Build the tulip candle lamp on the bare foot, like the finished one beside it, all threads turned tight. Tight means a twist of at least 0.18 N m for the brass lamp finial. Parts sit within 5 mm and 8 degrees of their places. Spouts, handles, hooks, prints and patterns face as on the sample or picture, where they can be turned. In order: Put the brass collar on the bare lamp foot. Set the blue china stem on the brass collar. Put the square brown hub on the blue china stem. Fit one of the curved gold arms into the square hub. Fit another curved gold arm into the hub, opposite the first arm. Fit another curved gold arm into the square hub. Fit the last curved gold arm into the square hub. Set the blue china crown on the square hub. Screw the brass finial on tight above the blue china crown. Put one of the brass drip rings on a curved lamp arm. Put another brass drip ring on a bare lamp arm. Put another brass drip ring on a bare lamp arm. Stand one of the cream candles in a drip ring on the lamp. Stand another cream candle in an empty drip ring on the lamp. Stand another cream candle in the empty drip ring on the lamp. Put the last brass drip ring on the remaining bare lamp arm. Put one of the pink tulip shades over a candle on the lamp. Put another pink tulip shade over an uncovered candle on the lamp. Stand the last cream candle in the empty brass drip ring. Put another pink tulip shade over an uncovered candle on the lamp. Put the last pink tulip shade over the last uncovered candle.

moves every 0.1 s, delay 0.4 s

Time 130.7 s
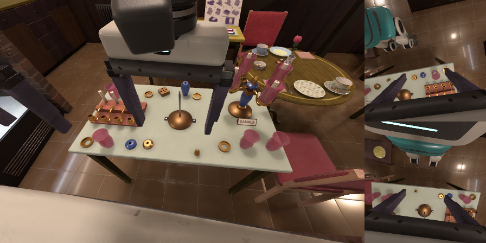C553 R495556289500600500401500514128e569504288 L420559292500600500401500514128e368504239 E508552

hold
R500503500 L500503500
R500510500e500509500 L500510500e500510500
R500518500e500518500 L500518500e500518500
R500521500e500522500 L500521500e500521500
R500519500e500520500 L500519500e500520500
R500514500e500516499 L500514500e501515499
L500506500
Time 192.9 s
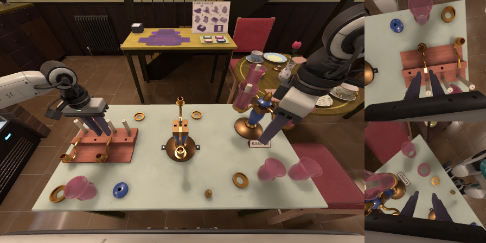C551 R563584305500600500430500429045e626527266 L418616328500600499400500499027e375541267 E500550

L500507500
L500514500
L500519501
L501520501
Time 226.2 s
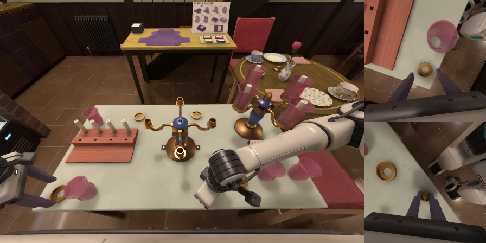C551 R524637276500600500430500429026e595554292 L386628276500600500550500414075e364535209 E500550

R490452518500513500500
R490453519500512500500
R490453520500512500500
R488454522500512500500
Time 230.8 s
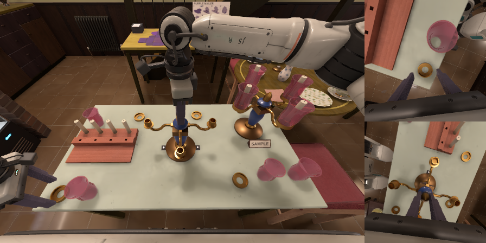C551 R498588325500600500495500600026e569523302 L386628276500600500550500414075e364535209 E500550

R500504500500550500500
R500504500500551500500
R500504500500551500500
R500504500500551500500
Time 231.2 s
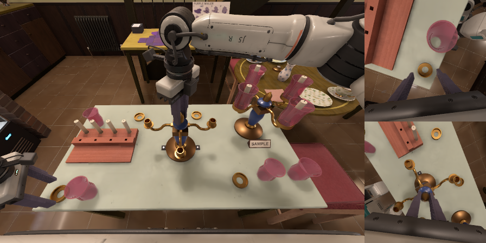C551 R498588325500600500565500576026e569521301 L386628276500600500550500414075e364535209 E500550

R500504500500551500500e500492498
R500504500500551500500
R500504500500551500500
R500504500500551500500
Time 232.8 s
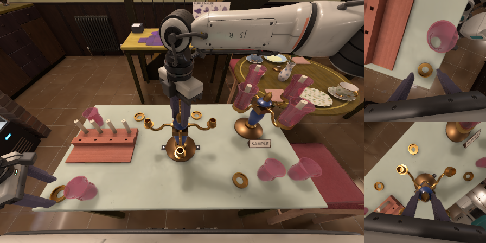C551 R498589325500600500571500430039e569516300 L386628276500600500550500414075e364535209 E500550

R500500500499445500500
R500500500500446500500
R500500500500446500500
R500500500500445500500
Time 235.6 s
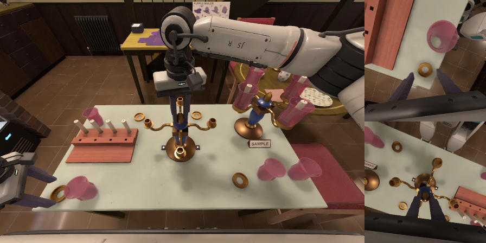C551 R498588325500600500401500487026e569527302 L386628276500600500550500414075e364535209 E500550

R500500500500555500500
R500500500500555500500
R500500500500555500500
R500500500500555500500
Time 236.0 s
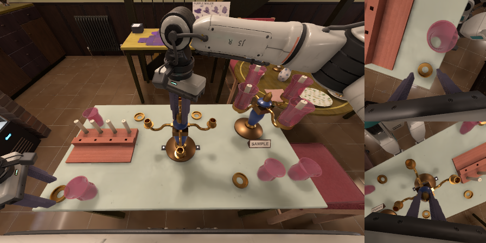C551 R498588325500600500423500563026e569525302 L386628276500600500550500414075e364535209 E500550

R500500500500554500500
R500500500500554500500
R500500500500555500500
R500500500500555500500e499493499
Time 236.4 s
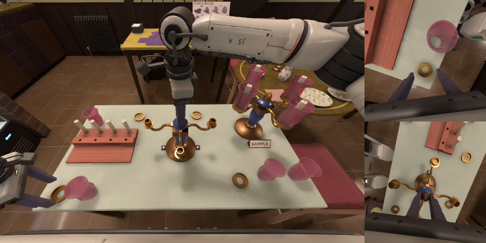C551 R498588325500600500494500600026e569523302 L386628276500600500550500414075e364535209 E500550

R500500500500554500500
R500500500500554500500
R500500500500555500500
R500500500500555500500
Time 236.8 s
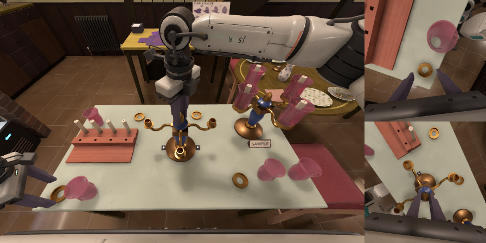C551 R498588325500600500569500572026e569522301 L386628276500600500550500414075e364535209 E500550

R500500500500555500500
R500500500500555500500
R500500500501554500500e499491498
R500500500500550500514
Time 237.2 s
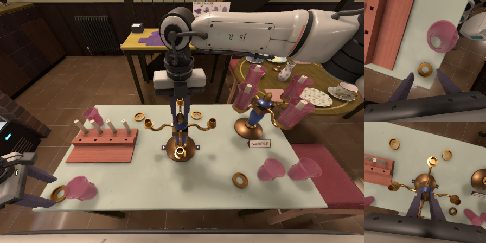C551 R498588325500600500600500499026e569519301 L386628276500600500550500414075e364535209 E500550

R500500500500532500500
hold
R500500500
R500500500500500500500
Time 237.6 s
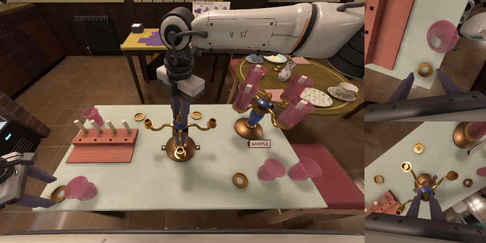C551 R498588325500600500568500427026e569516300 L386628276500600500550500414075e364535209 E500550

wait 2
R500500500500477500500
R500500500500454500500
R500500500500446500500
R500500500500446500500
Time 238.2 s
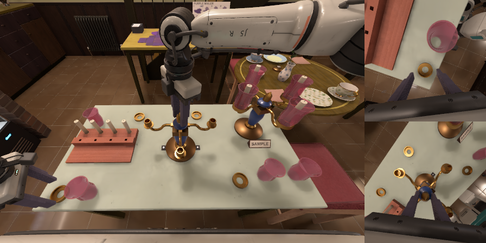C551 R498588325500600500553500415040e569515300 L386628276500600500550500414075e364535209 E500550

R500500500500446500500
R500500500500445500500
R500501500500445500500
R500500500500446500500
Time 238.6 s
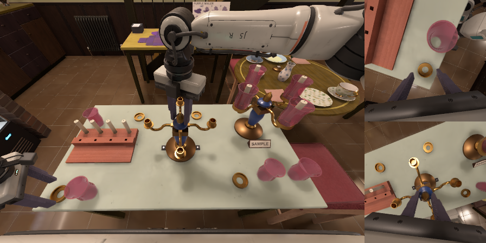C551 R498588324500600500593500464040e569517300 L386628276500600500550500414075e364535209 E500550

R500500500500446500500
R500500500500445500500e501502500
R500500500500445500500
R500500500500446500500
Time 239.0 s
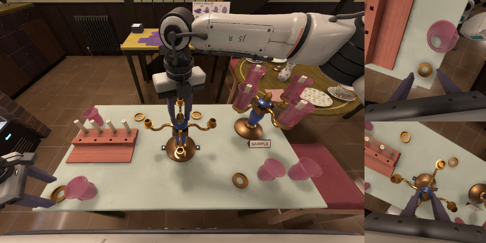C551 R498588325500600500590500543040e569520301 L386628276500600500550500414075e364535209 E500550

R500500500500446500500
R500500500500445500500
R500500500500445500500
R500500500500446500500
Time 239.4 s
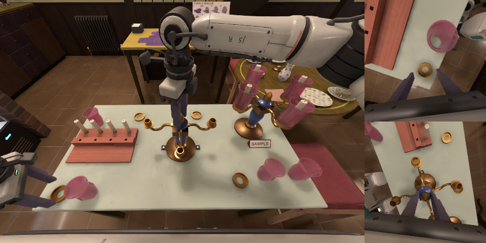C551 R498588325500600500530500595040e569522301 L386628276500600500550500414075e364535209 E500550

R500500500500446500500
R500500500500445500500
R500501500500445500500
R500500500500445499500
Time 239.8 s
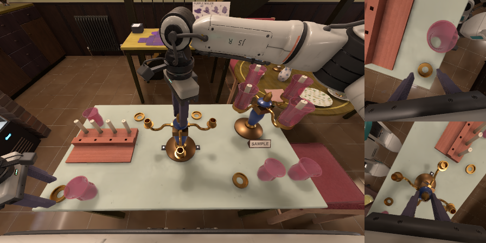C551 R498588325500600500450500587040e569524302 L386628276500600500550500414075e364535209 E500550

R500500500500446499500
R500500500500446500476
R500500500500445500500
R500500500500449500500
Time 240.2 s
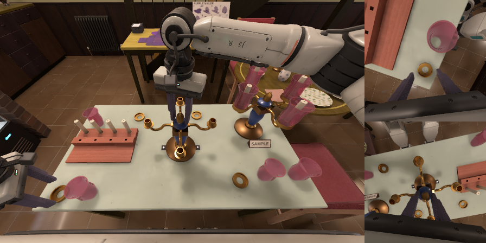C551 R498588325500600500403500523040e570526302 L386628276500600500550500414075e364535209 E500550

R500500500500468500500
R500500500500492500500
R500500500500521500500
R500500500500544500500e499495500
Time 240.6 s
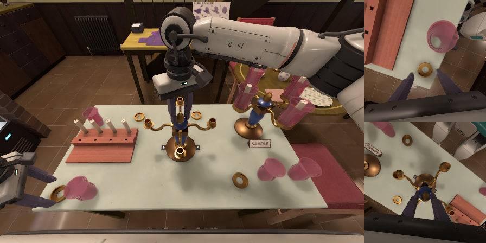C551 R498588325500600500417500445030e569528302 L386628276500600500550500414075e364535209 E500550

R500500500500553500500
R500500500500554500500
R500500500500555500500
R500500500500555500500
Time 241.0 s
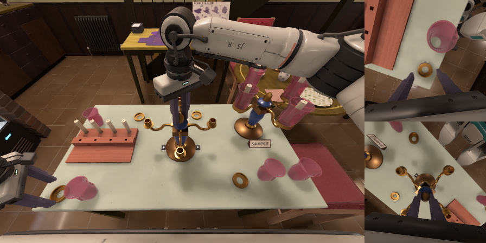C551 R498588325500600500414500449026e569528302 L386628276500600500550500414075e364535209 E500550

R500500500500554500500
R500500500500554500500
R500500500500555500500e500493499
R500500500500555500500
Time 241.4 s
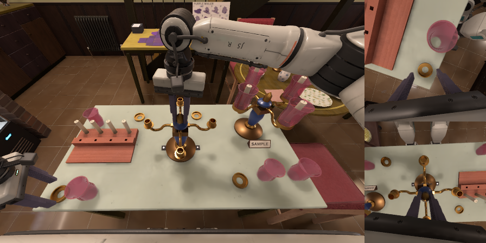C551 R498588325500600500404500528026e569527302 L386628276500600500550500414075e364535209 E500550

R500500500500555500500
R500500500500554500500
R500500500500554500500
R500501500500555500500
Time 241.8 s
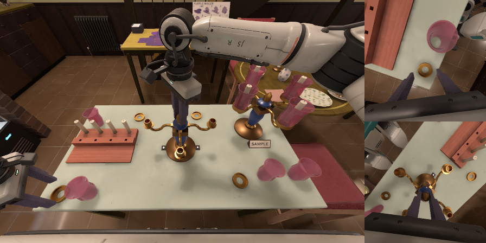C551 R498588325500600500454500589026e569525302 L386628276500600500550500414075e364535209 E500550

R500501499500555500500
R500501499500555500500
R500501499500554500500
R500501499500554500500
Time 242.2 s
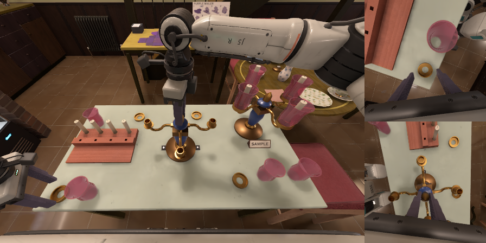C551 R498588325500600500534500594026e569523301 L386628276500600500550500414075e364535209 E500550

R500501499500555500500e500491498
R500501499500555500500
R500501499500554500500
R500501499500554500500
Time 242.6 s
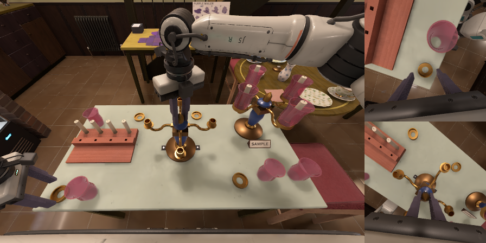C551 R498588325500600500592500539026e569521301 L386628276500600500550500414075e364535209 E500550

R500501499500555500500
R500501499500551500514
R500501499500532500500
hold
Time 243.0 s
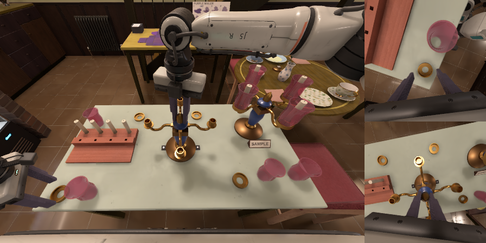C551 R498588325500600500591500460026e569518300 L386628276500600500550500414075e364535209 E500550

hold
hold
hold
R500499501
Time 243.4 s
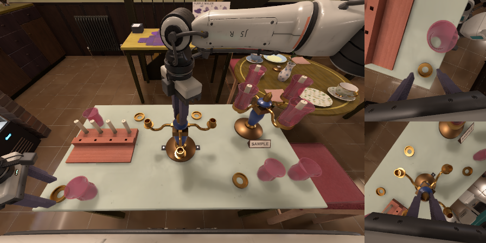C551 R498588325500600500553500415026e569516300 L386628276500600500550500414075e364535209 E500550

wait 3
R500500500501477500500
R500500500500455500500
R500500500500447500500
R500501500500446500500
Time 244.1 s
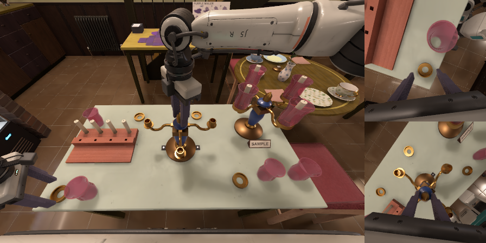C551 R498588325500600500553500415040e569516300 L386628276500600500550500414075e364535209 E500550

R500500500500445500500
R500500500500445500500
R500500500500445500500
R500500500500446500500
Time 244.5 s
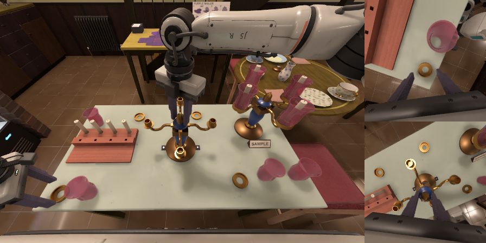C551 R498588325500600500589500454040e569518300 L386628276500600500550500414075e364535209 E500550

R500501500500446500500
R500500500500445500500
R500500500500445500500
R500500500500446500500
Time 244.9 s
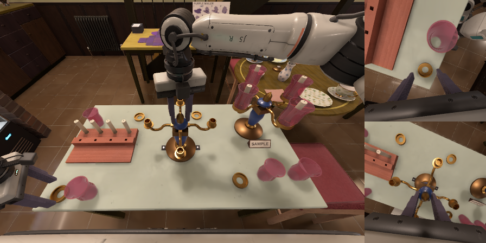C551 R498588325500600500594500534040e569521301 L386628276500600500550500414075e364535209 E500550

R500500500500446500500
R500500500500445500500
R500500500500445500500e500500500
R500500500500446500500
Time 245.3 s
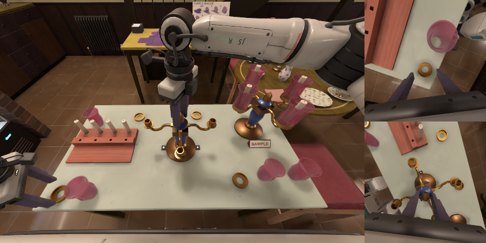C551 R498588325500600500539500592040e569523301 L386628276500600500550500414075e364535209 E500550

R500500500500446500500
R500500500500445500500
R500500500500445500500
R500500500500446500500
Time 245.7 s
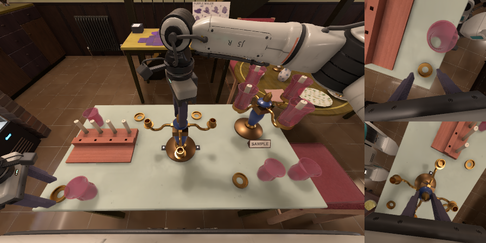C551 R498588325500600500469500595040e569525302 L386628276500600500550500414075e364535209 E500550

R500500500500446500500
R500500500500445500476
R500500500500445499500
R500500500500450499500
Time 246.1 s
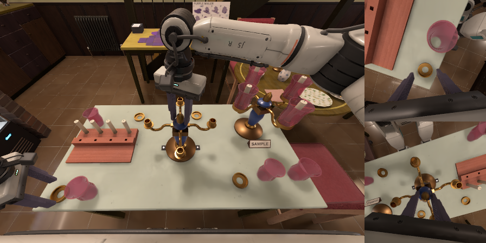C551 R498588325500600500405500532040e569526302 L386628276500600500550500414075e364535209 E500550

R499500500500469500500
R500500500500492500500
R500500500500521500500
R500500500500543500500
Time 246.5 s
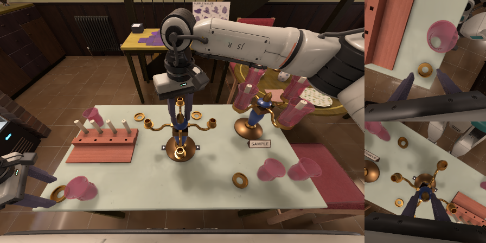C551 R498588325500600500412500453040e569528302 L386628276500600500550500414075e364535209 E500550

R500500500500553500500
R500500500500555500500
R500500500500555500500
R500501500500554500500e501494499
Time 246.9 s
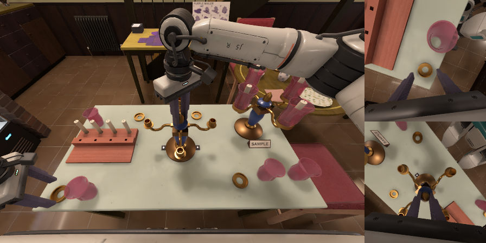C551 R498588325500600500419500441026e569528302 L386628276500600500550500414075e364535209 E500550

R500501500500554500500
R500501500500555500500
R500501500501555500500
R500501500501554500500
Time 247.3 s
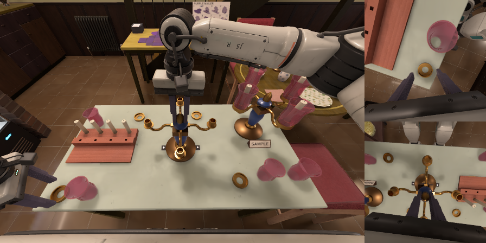C551 R498588325500600500402500518026e569527302 L386628276500600500550500414075e364535209 E500550

R500501500500554500500
R500501500500555500500
R500501500500555500500
R500501500500554500500
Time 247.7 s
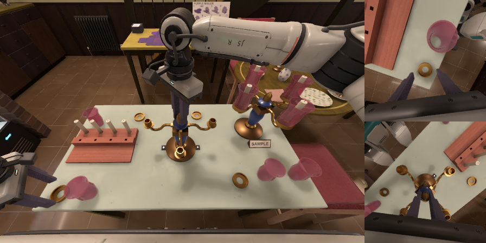C551 R498588325500600500437500578026e569525302 L386628276500600500550500414075e364535209 E500550

R500501500500554500500
R500501500500555500500
R500501499500555500500
R500501499500555500500e498491499
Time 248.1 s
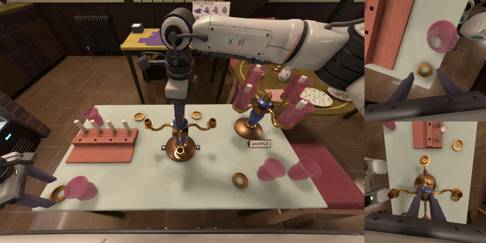C551 R498588325500600500524500597026e569523301 L386628276500600500550500414075e364535209 E500550

R500501499500554500500
R500501499500554500500
R500501499500555500500
R500501499500555500500
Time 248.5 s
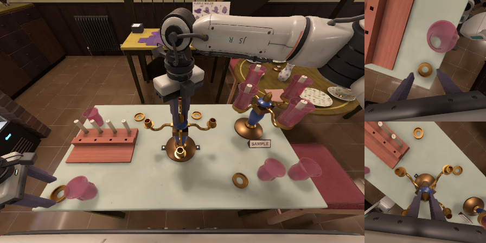C551 R498588325500600500588500548026e569522301 L386628276500600500550500414075e364535209 E500550

R500501499500554500500
R500501499500550500514
R500501500500532500500
hold
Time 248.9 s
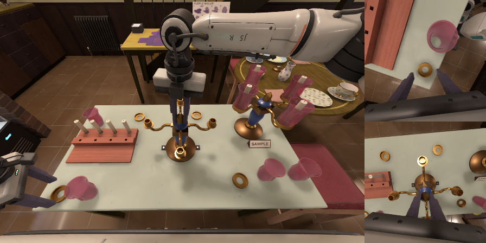C551 R498589325500600500595500469026e569518301 L386628276500600500550500414075e364535209 E500550

R500501500500502500500
hold
hold
hold
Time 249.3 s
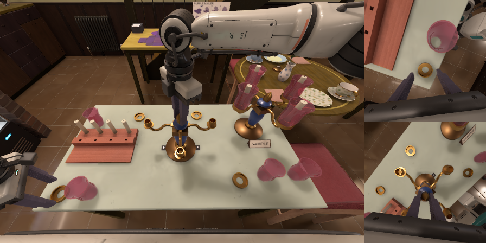C551 R498589325500600500555500416026e569516300 L386628276500600500550500414075e364535209 E500550

hold
R500500500500477500500
R500500500500454500500
R500500500500446500500
R500500500500446500500
R500500500500445500500
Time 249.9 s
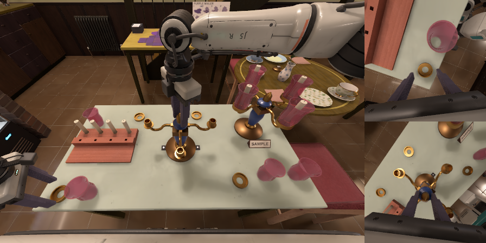C551 R498589325500600500553500415040e569516300 L386628276500600500550500414075e364535209 E500550

R500500500500445500500
R500499500500445500500
R500500500500446500500
R500501500500446500500
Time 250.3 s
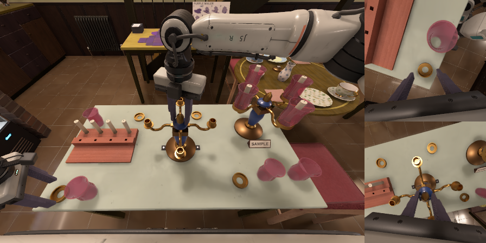C551 R498589325500600500596500473040e569519301 L386628276500600500550500414075e364535209 E500550

R500500500500445500500
R500500500500445500500
R500500500500446500500
R500500500500446500500
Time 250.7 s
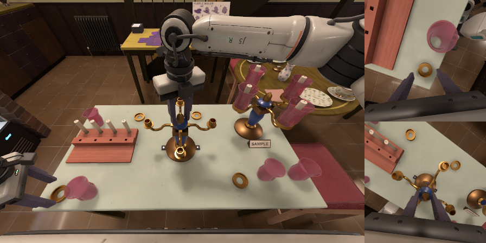C551 R498589325500600500585500553040e569522301 L386628276500600500550500414075e364535209 E500550

R500500500500445500500
R500500500500445500500e500500500
R500500500500446500500
R500500500500446500500
